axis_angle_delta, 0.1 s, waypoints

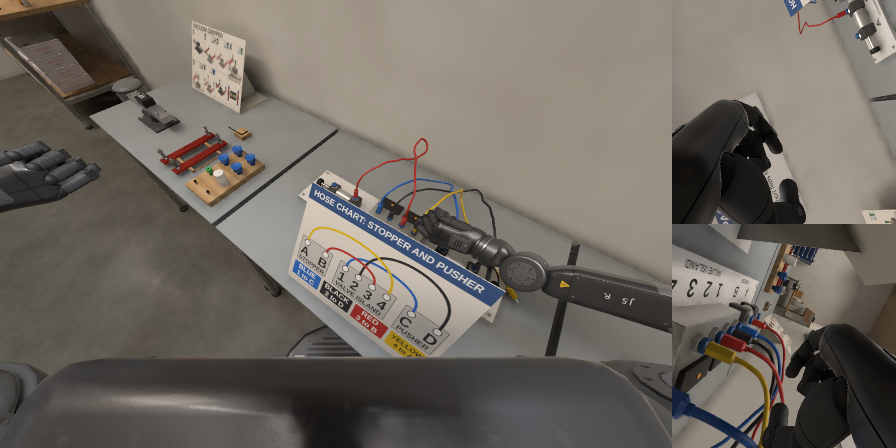R 406 -255 160, 95 -1 -32, 2 100 1, 16, tips 17 25 106, 17 68 107, 6 44 75, -10 41 65, -21 39 60. L 371 449 368, 96 -1 -27, 0 100 -5, 16, tips 17 -26 106, 17 -69 108, 6 -44 74, -10 -40 66, -21 -39 60. Base. Head 0 56. Camera 65 0 640, 55 0 -83, 0 -100 0

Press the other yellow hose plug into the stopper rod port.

right position: 0.6 -2.1 4.8; rotation: -0.17 0.95 0.25 10.2; gripper: 1.6; thumb: 0.0 0.0 0.0; index: 0.0 0.0 0.0; middle: -0.1 -0.1 0.0; ring: 0.0 -0.1 0.0; little: 0.0 0.0 0.0
left position: 0.1 0.0 0.0; rotation: 0.27 0.96 -0.01 0.1; gripper: 1.6; thumb: 0.0 0.0 0.0; index: 0.0 -0.1 0.0; middle: 0.0 0.0 0.0; ring: 0.0 0.0 0.0; little: -0.1 0.0 0.0
base: 0.0 0.0 0.0
head: 0.0 -0.2
